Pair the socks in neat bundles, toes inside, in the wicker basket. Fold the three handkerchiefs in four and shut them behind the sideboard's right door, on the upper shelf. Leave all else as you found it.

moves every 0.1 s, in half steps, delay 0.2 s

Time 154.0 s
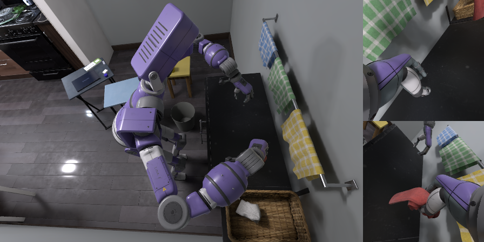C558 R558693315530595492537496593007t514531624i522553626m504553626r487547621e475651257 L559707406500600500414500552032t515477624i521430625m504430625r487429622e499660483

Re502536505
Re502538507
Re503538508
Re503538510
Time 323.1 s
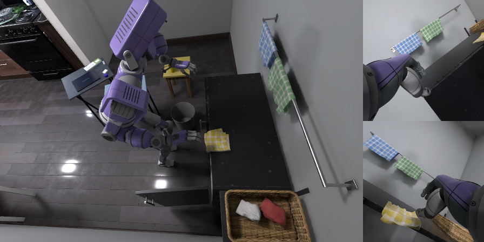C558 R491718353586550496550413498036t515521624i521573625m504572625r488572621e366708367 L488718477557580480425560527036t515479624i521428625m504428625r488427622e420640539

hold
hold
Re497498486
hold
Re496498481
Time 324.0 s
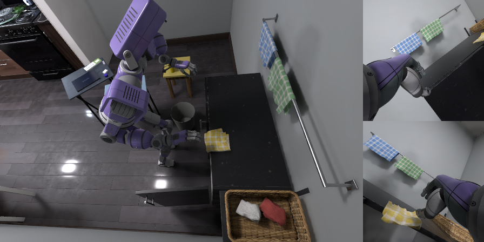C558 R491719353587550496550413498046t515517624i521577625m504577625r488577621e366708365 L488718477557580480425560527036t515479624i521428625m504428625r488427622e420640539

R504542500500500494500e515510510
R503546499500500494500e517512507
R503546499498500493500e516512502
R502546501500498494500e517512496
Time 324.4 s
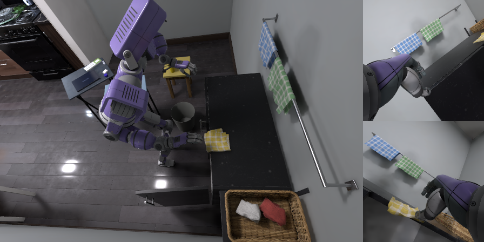C558 R492729353589545496544410498050t515514624i521579625m504579625r488580621e369710369 L488718477557580480425560527036t515479624i521428625m504428625r488427622e420640539

R502538501500498496500e517510494
R503532499499500497500e513508494
R503522499499500497500e510506495
Re503504499
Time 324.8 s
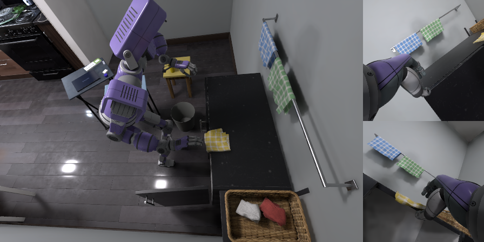C558 R492736353591541497541409499050t515514624i521579625m504579625r488580621e372712368 L488718477557580480425560527036t515479624i521428625m504428625r488427622e420640539

hold
hold
hold
R506500500500498500500
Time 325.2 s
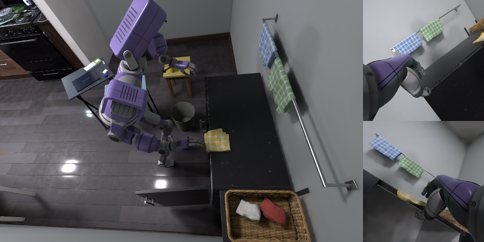C558 R493737353591541497541409499050t515514624i521579625m504579625r488580621e373713368 L488718477557580480425560527036t515479624i521428625m504428625r488427622e420640539

R511500500500494500500
R517500500500490500500e514508480
R522500498500490500500e518510477
R522500498500488500500e519510473
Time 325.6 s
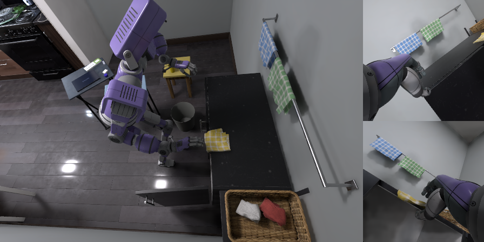C558 R495737353591541501541409501050t515514624i521579625m504579625r488580621e375714365 L488718477557580480425560527036t515479624i521428625m504428625r488427622e420640539

R522500498500488500500e520510469
R522500498500488500500e520508469
R524498499500488500500e522508470
R524498499500490500500e522508481
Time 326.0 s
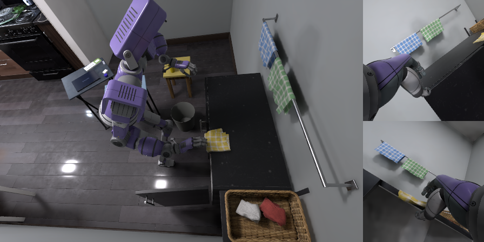C558 R500737353591541510540409505050t515514624i521579625m504579625r488580621e379716359 L488718477557580480425560527036t515479624i521428625m504428625r488427622e420640539

R524498499e521510489
R524498499e520510497
R524496499e521508502
R520494499e518506503
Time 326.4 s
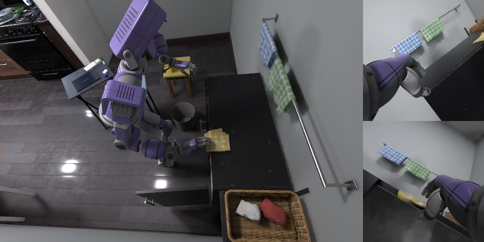C558 R506737353591541513540409506050t515514624i521579625m504579625r488580621e384718356 L488718477557580480425560527036t515479624i521428625m504428625r488427622e420640539

R515492499e514506503
R511486500e507504503
R507478498e502500501
R503476499e497498497
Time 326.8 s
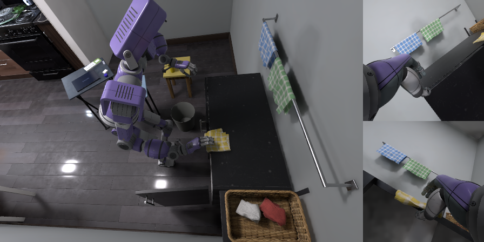C558 R509734353591541513540409506050t515514624i521579625m504579625r488580621e387719357 L488718477557580480425560527036t515479624i521428625m504428625r488427622e420640539

R500476500e494498493
R500482500e496498494
R500486500e498498495
Re499498497
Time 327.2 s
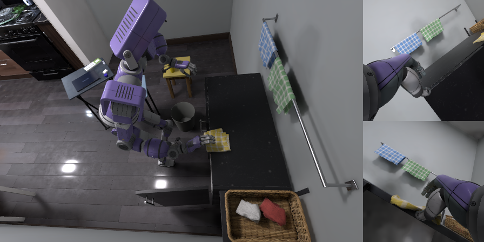C558 R509730353591541512540409506050t515514624i521579625m504579625r488580621e386719356 L488718477557580480425560527036t515479624i521428625m504428625r488427622e420640539

hold
R500500500
hold
Rt500503500i500497500m500497500r500497500
Rt500506500i500495500m500495500r500495500
Rm500495500r500495500
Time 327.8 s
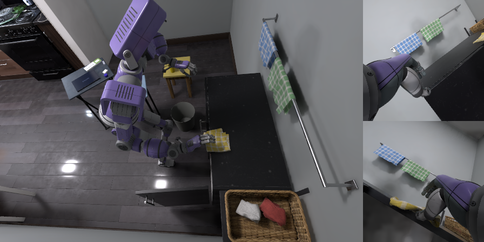C558 R509729353591541513540409506047t515516624i521578625m504578625r488578621e386719355 L488718477557580480425560527036t515479624i521428625m504428625r488427622e420640539

Ri500495500m500495500r500495500
Rt500504500i500496500m500495500r500495500
Rt500504500i500496500m500495500r500495500
Rt500505500i500496500m500495500r500495500
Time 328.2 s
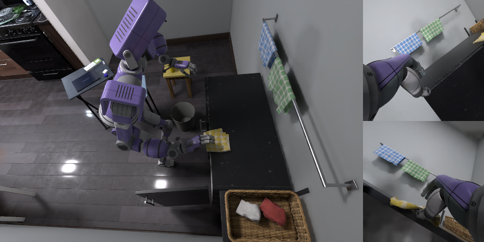C558 R509729353590541512540409506039t515518624i521572625m504571625r488571621e386718355 L488718477557580480425560527036t515479624i521428625m504428625r488427622e420640539

Rt500505500i500496500m500495500r500495500
R502500501500498500500t500506500i500496500m500495500r500495500
Rt500507500i500496500m500495500r500495500
Rt500508500i500496500m500495500r500495500
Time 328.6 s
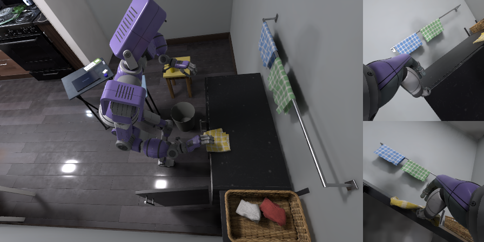C558 R509729353590541513541409506033t515518625i521567625m504565626r488566621e386718355 L488718477557580480425560527036t515479624i521428625m504428625r488427622e420640539

Rt500509499i500496500m500495500r500495500
Rt500510499i500496500m500494500r500495500
Rt500510499i500496500m500494500r500495500
Rt500510499i500495500m500494500r500495500
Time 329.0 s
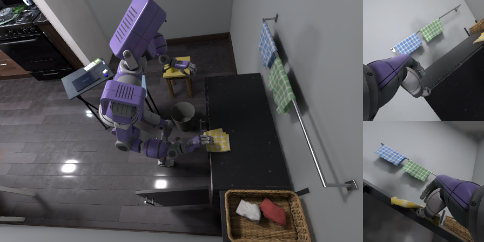C558 R509730353590541513541409506024t515520625i521562625m504558626r488559622e385718355 L488718477557580480425560527036t515479624i521428625m504428625r488427622e420640539

Rt500511499i500495500m500494500r500495500
Rt500511499i500495500m500494500r500495500
Rt500507500i500495500m500494500r500495500
Rt500506500i500495500m500495499r500495500
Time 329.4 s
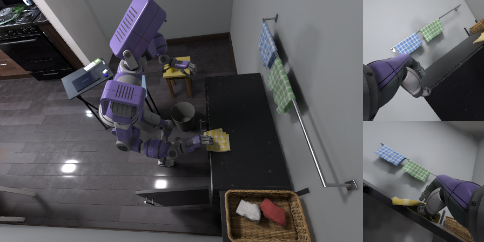C558 R509729353590541513540409506006t515532624i521556625m504550626r488552622e386718355 L488718477557580480425560527036t515479624i521428625m504428625r488427622e420640539

Rt500506500i500495500r500495500
Rt500506499i500494499
Rt500508499i500494498
Rt500507499
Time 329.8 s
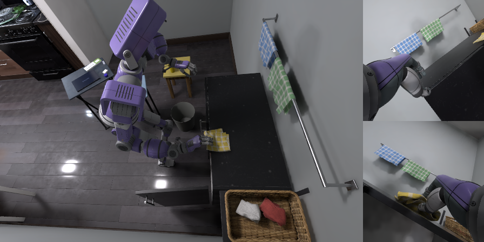C558 R509729353590541513540409506000t515535625i521552626m504548626r487547622e386718355 L488718477557580480425560527036t515479624i521428625m504428625r488427622e420640539

Rt501515495i499492497m501494497
Rt502523491i499487495m501492496
Rt502525490i499485494m501491495
Ri498486494
R500502500t502526490
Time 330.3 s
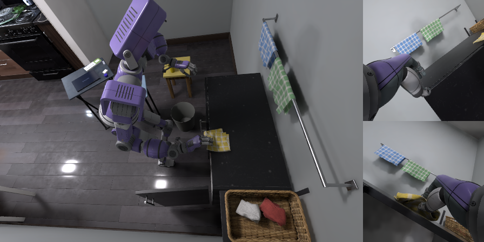C558 R509729353590541513540409506000t516535625i524549625m504550627r488547622e386718355 L488718477557580480425560527036t515479624i521428625m504428625r488427622e420640539

hold
hold
R500502500m500490495
Ri500486494
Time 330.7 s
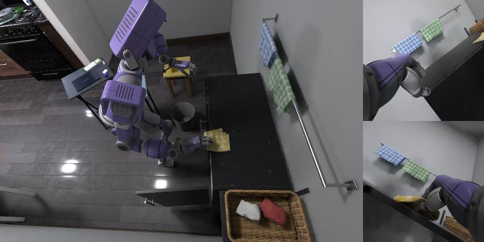C558 R509730353590541513540409506000t514536625i520550625m504550627r488547622e386719355 L488718477557580480425560527036t515479624i521428625m504428625r488427622e420640539

hold
R500502500
hold
hold
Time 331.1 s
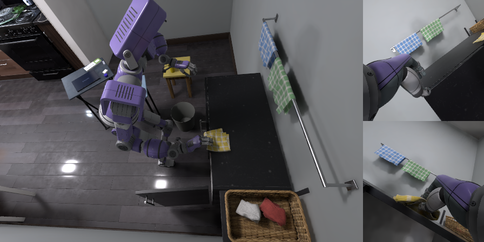C558 R509730353590541513540409506000t514535625i521549625m503550627r488547622e386719355 L488718477557580480425560527036t515479624i521428625m504428625r488427622e420640539

R500502500
hold
hold
R500502500
hold
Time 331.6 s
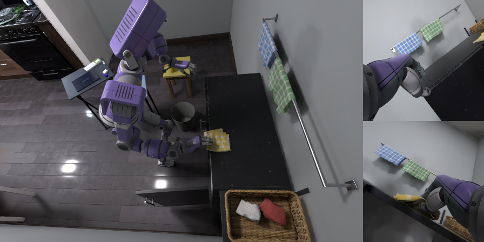C558 R509730353590541513540409506000t514535625i521549625m503550627r488547622e386719355 L488718477557580480425560527036t515479624i521428625m504428625r488427622e420640539

R501502498
R501502498
R500502500
hold
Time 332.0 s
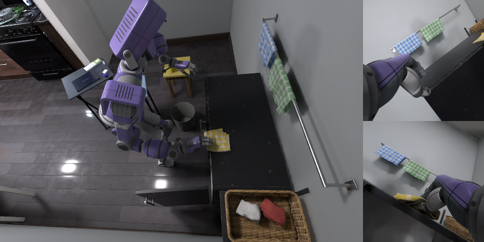C558 R509731353590541513540409506000t514535625i521549625m503550627r488547622e386719355 L488718477557580480425560527036t515479624i521428625m504428625r488427622e420640539

hold
R498490499
R496480499
R492470499
R487464499
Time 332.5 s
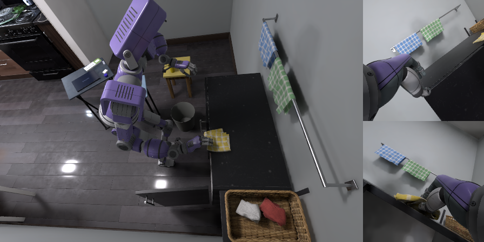C558 R509730353590541513540409506000t514535625i521549625m503550627r488547622e385718355 L488718477557580480425560527036t515479624i521428625m504428625r488427622e420640539

R484464496501500498500
R482466495501500496500
R479468494501500492500
R471470491500500489500
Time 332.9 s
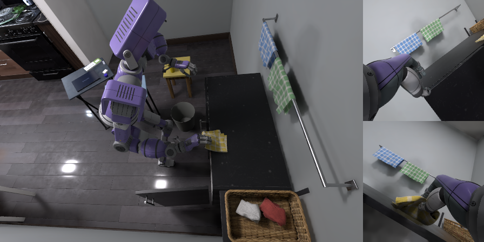C558 R506721352591540514539408506000t514535625i521549625m503550627r488547622e381716353 L488718477557580480425560527036t515479624i521428625m504428625r488427622e420640539

R468474490502502490500
R468482490502502490500
R467488491e477488508
R465494491
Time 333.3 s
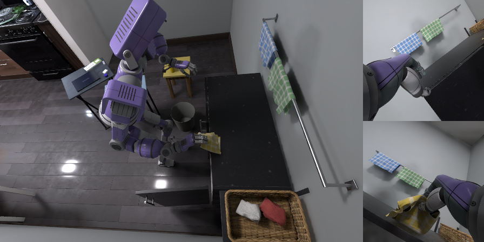C558 R500716350593534513534406505000t514535625i521549625m503550627r488547622e376714357 L488718477557580480425560527036t515479624i521428625m504428625r488427622e420640539

R464498488501500498500
R464498488
R469500490
R475500492
